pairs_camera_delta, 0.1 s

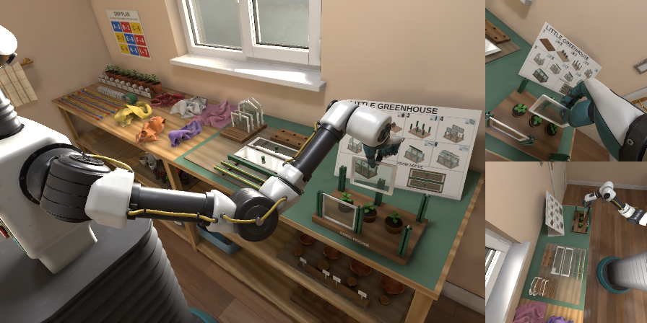R 360 1 835, 20 74 64, 60 -61 52, 0, tips 14 39 124, 23 52 125, 6 53 125, -10 42 56, -22 42 51. Base. Camera 1555, -13 -81 -58

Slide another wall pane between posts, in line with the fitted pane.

position x=+0 y=+0 z=+0 rotation rx=-0.1 ry=+0.0 rz=+0.0 thumb thumb_x=+1 thumb_y=+13 thumb_z=-5 index index_x=-1 index_y=-6 index_z=-3 middle middle_x=+0 middle_y=-6 middle_z=-3 ring ring_x=+0 ring_y=+0 ring_z=+0 little little_x=+0 little_y=+0 little_z=+0 | base forward=-16 left=-16 turn_left=-2.4
